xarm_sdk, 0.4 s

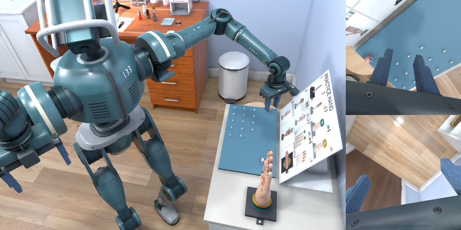R 306 -282 490, 0 0 -100, 0 100 0, 110. L 310 581 158, 0 0 -100, -19 -98 0, 34. Base. Camera 837 -217 1036, -61 36 -70, 59 80 -10
right.set_servo_cartesian([306.2, -282.1, 489.9, 179.9, 0.0, 179.9])
right.set_gripper_position(850)
left.set_servo_cartesian([309.7, 581.0, 157.8, -180.0, 0.1, -11.2])
left.set_gripper_position(260)
base.move(0.0, 0.0, 0.0)

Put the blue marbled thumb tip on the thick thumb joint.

right.set_servo_cartesian([306.3, -282.1, 490.0, 180.0, 0.0, 179.9])
left.set_servo_cartesian([260.1, 647.0, 102.7, -179.9, -0.1, -3.2])
